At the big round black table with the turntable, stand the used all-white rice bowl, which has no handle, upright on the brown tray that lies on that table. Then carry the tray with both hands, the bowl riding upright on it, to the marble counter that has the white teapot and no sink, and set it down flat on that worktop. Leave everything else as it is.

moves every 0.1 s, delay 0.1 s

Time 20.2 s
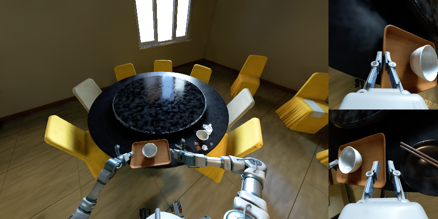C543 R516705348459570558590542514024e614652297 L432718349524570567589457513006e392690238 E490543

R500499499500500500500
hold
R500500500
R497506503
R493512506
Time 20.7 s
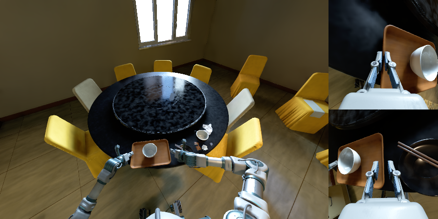C543 R517706348459571557590542512024e615653296 L432719349524570567589457513006e392690238 E490543

R490516509
R490517511
R490516512
R492513511
R494510508
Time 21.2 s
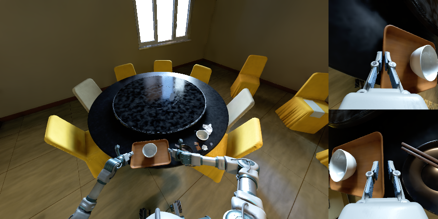C543 R512715354459571557590542512024e608658299 L432719349524570567589457513006e392690238 E490543

R496507506e492503505
Re495501504
R499502500
hold
hold
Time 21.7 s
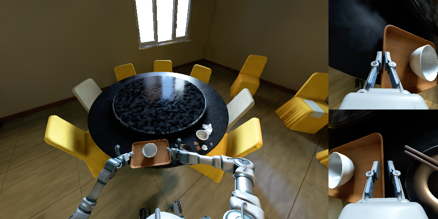C543 R510718357459571558590542512024e605660301 L432718349524570567589457513006e392690239 E490543

R499502500500500500476
hold
hold
hold
hold
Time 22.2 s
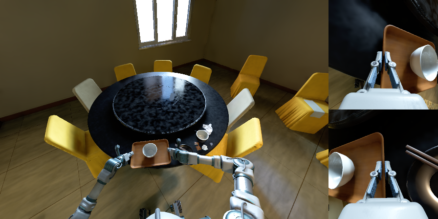C543 R509718357459570558590543512007e605660301 L432718349524570567589457513006e392690239 E490543

hold
hold
hold
R501490499 L500488499
R501479499 L500477499
R501468499e504482507 L500467499
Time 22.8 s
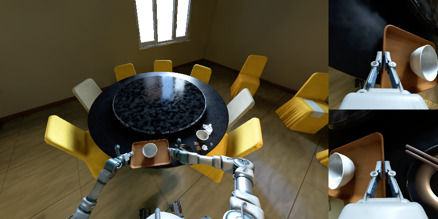C543 R509717357458570558589544511007e605660300 L433717349524570567589457514006e392690238 E490543

R501463498e504480508 L500462498
R500459499e504480507 L501458499
R501459500e504480506 L502458499
R502458501501498499500e504479506 L504457500500500501500
R504457502e505478505 L506457499
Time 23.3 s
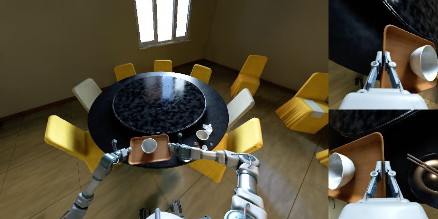C543 R510696357459570558590543512007e609648304 L433696349523570567589457514006e388685246 E490543

R505456504500497499500 L509457499500499501500
R507456506500496499500 L511456500500498501500
R508458506501496499500 L513457500500498501500
R508461506501496499500 L513460500500498501500
R506469505 L511469500
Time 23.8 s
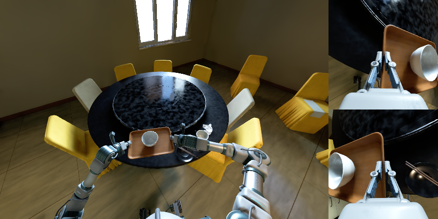C543 R513676360457570556589543515007e613638304 L437676349520570568589458517006e389680256 E490543

R503477503500498499500e501487502 L509477500500499500500
R500487501 L506487499
hold
R497499498501499500500
hold
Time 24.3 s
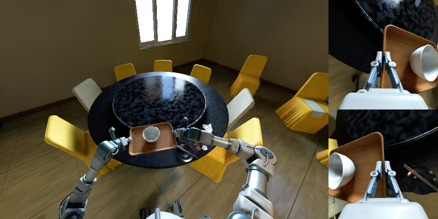C543 R516666362456571555589543517007e614633303 L439666349519570569588458520006e391677263 E490543

R497498498
E501500
E512499
E532497
E558495
E586492
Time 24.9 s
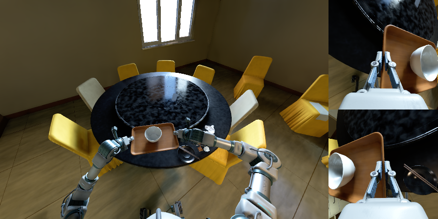C543 R522666361458570557589543513007e618633297 L445666352522570568589457515006e392677268 E493543

E612490
E634488
E652486
E665485
L501499498500501501500 E671484
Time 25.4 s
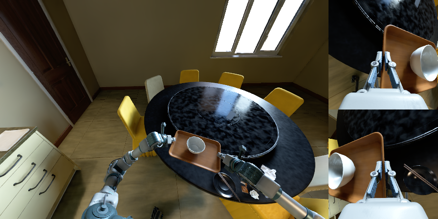C539 R603668315504570571577543452007e635635204 L538668357560570538578457454006e443679327 E533539

E670484
E665485
E653486
E637488
E615489
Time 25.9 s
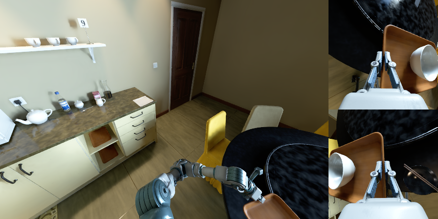C535 R634670211555570545517543411007e575636112 L621669287569570481520457412006e534681335 E580535

E590492
E561494
hold
hold
hold
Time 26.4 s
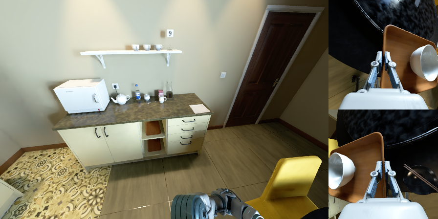C532 R612671151569570515475543413007e514638090 L635671224553570452477457412006e580682307 E607532

hold
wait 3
E497501
E483503
E459507
E430512
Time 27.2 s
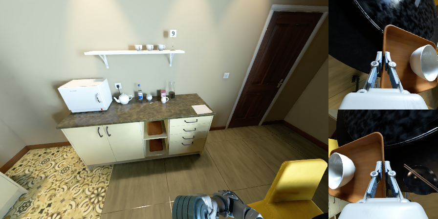C533 R613671153569570516477543413007e517637090 L635670228554570453479458412006e578682309 E606532

E402516
E377520
E358524
E343526
E335528
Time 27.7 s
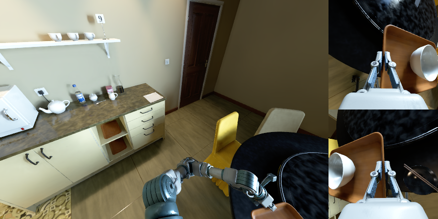C539 R635668231548570553530543415007e591635125 L611668305571570492533458416006e518679340 E571538

E333528
E339527
E351525
E368522
E391518
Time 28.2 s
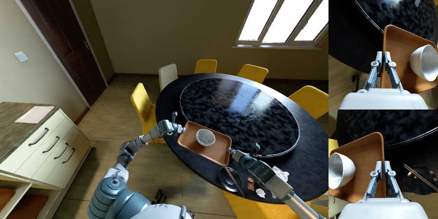C546 R590665329495570571582543462007e637632223 L521665362555570545583458465006e431676320 E525546

E418513
E449508
hold
hold
hold
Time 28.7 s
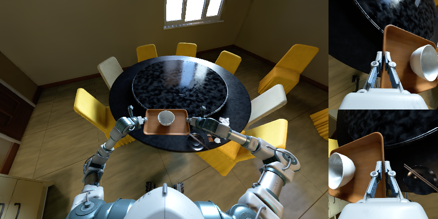C550 R540664358466570562590543500007e626630282 L463663360531570564590458503006e399675284 E501550

hold
hold
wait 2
B501501502
B503504506
B505507511
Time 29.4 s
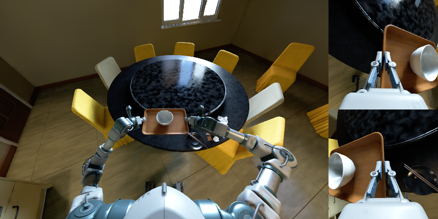C550 R539664359465570562590543501007e625630283 L461663360530570564591458504006e398675283 E500550

B507510517
B509514522
L499499498 B512517527
B514520533
B516522538
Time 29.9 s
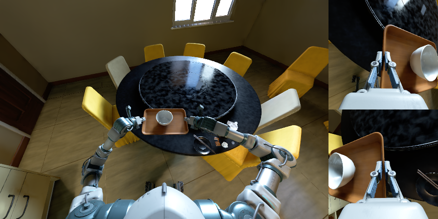C550 R538664359465570562590544501007e626631282 L460663359530570564591458504006e398675283 E500550

B517525542
B519529547
B521531551
B523534556
B525537560
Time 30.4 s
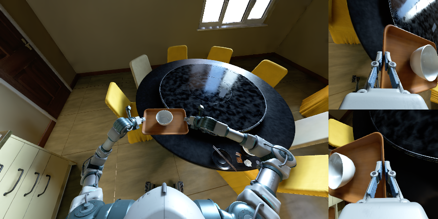C551 R538664359465570562590543501007e627630280 L460663359530570564591458504006e399675283 E500550

B526540564
B527541567
B528543571
B529545574
B530547577
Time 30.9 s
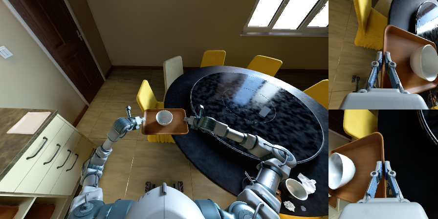C551 R537664359465570562590543501007e628630278 L460663359530570564591458504006e400675283 E500550

B531548578
B532550580
B532551582
B532551583
B533552584
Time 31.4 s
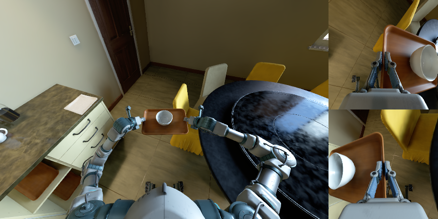C551 R537664358465571562590543501007e628630277 L460663359530571564590458504006e401674283 E500550

B534553585
B533552584
B533553586
B533552584
B533552583
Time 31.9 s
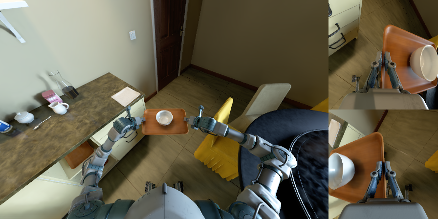C551 R538664358465570562590543501007e629630277 L460663359530571564590458504006e401674283 E500550

B532551582
B531550581
B531548578
B530547576
B529546575
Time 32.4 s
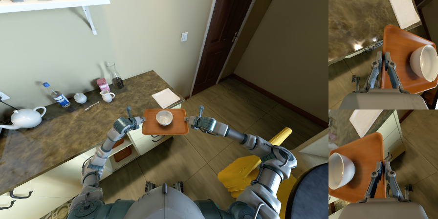C551 R538664358465570562590543501007e625630283 L461663359530570564590458504006e398674282 E500550

B528544571
B528542568
B526539565
B524537562
B523535557
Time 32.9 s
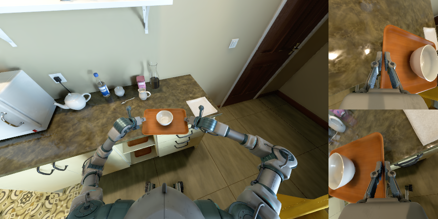C551 R539664358465571562590543501007e629630278 L461664359530571564590457504006e402674283 E500550

B522533554
B520530550
B518527544
B517524540
B515521535
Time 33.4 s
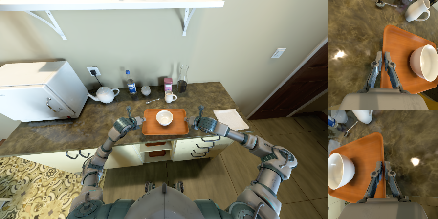C551 R539664359465571562590543501007e629630280 L462663359531570564590457504006e401674283 E500550

B513518530
B510514525
B508511520
B506508514
B504506509
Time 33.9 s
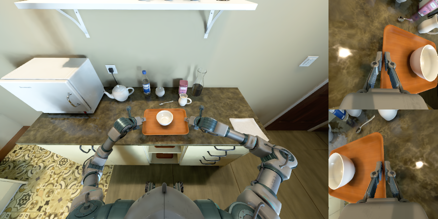C551 R539664359466571562590543501007e628630282 L462663359531570564590457504006e400675283 E500550

hold
hold
L504498498
hold
hold
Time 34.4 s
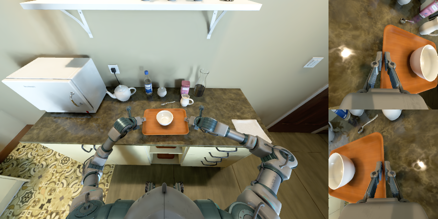C551 R539664359465570562590543501007e626630283 L462663359530570564590458504006e399675283 E500550

hold
hold
R503504502500501500500 L503504505500501500500
R507512506500502500500 L507511512500502500500
R509519509500503499500 L509518516500503501500
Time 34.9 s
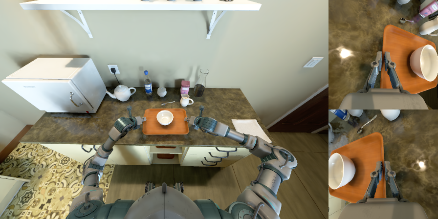C550 R540665360465570562590544500006e626631283 L462665361532570564590457503006e399675283 E500550

R509522508500503498500 L509521516500503501500
R506520504 L506520509
R502517500 L502516502
R499512498501500498500 L499511498501500501500
R499507498 L499507498
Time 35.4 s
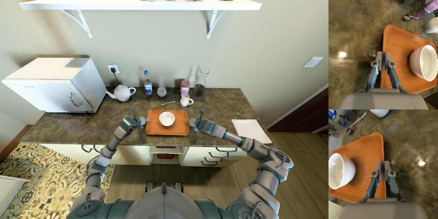C551 R543677363467570564589545497006e625636281 L465677367534570563590457500006e401678281 E500550

R499506499 L499506499
R500505499 L499505499
hold
R500502498
hold
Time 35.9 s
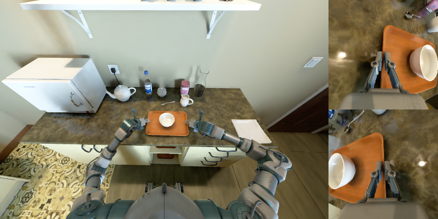C550 R543679363467570564589545497006e625637282 L466679367534570563590456499006e401679280 E500550

hold
R499500499500500499533 L499500499500500501534
R499497498500500500500 L499498499500500500500
R499494499 L499496499
R501494498 L499493498
R504489494 L497487493
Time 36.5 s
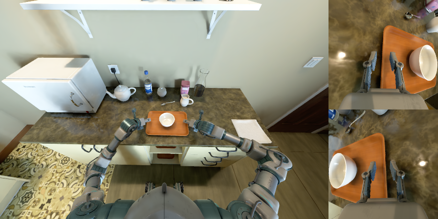C551 R543677363467570564589545497039e626637281 L465677367534570563590456499040e401679280 E500550

R506479489e507488494 L494480488
R508471483e509483491 L491472484
R510468480 L487468481
R515467478 L482467479
R520467477 L477467479
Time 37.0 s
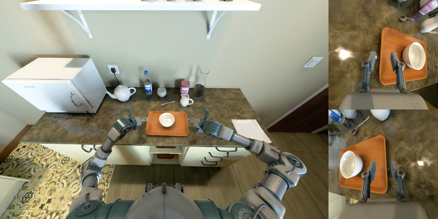C551 R547665356467570564589545497040e630631277 L461665360534570563590456499040e397675281 E500550

R524468476 L472469479
R525471476 L471472480
R520477481 L476478484
R514484487 L483484489
R508491494 L490491494
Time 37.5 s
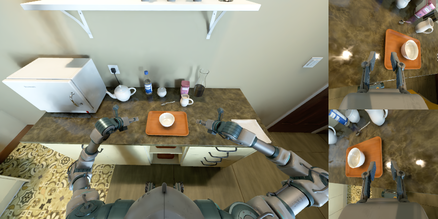C550 R559651345467570564589545497040e638623261 L447651351534570563590456499040e386668278 E500550

R502496498
hold
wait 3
R499499498 L499498499
L498498499
R499499499 L498499499
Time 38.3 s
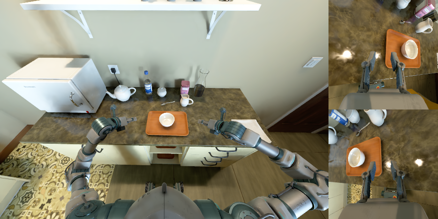C550 R560650344467570564589545497040e639622258 L446650350534570563590456499040e385667277 E500550

R499498499
hold
hold
hold
hold
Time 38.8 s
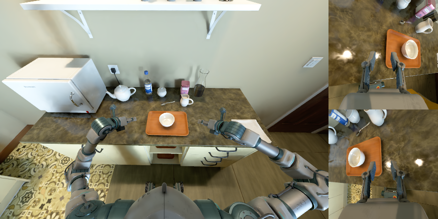C550 R560650344467570564589545497040e639622259 L445650350534570563590456500040e384667277 E500550

hold
hold
hold
hold
hold
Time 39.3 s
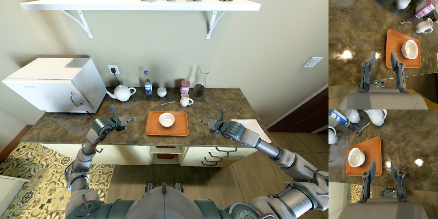C550 R560650344467570564589545497040e639622259 L445650350534570563590456500040e384667277 E500550

done
